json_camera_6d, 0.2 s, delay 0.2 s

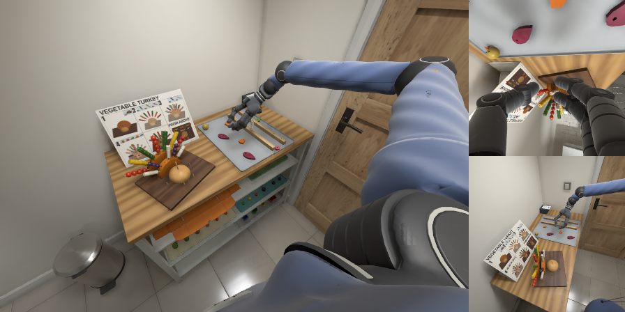R -14 -173 909, -72 59 36, 32 74 -59, 25, tips 0 -25 177, 15 23 178, -15 23 179. Base. Camera 666, 0 -72 -69
{"arm": {"position": [-0.014, -0.173, 0.909], "rotation": [0.616, 0.313, 0.723, 0.318, 0.741, -0.592], "gripper": 0.025, "thumb": [0.000, -0.025, 0.177], "index": [0.015, 0.023, 0.178], "middle": [-0.015, 0.023, 0.179]}, "base": [0.000, 0.000, 0.000]}

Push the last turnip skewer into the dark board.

{"arm": {"position": [0.061, -0.216, 0.957], "rotation": [0.582, 0.374, 0.722, 0.337, 0.697, -0.633], "gripper": 0.025, "thumb": [0.000, -0.024, 0.177], "index": [0.015, 0.023, 0.179], "middle": [-0.015, 0.023, 0.179]}, "base": [0.000, 0.000, 0.000]}
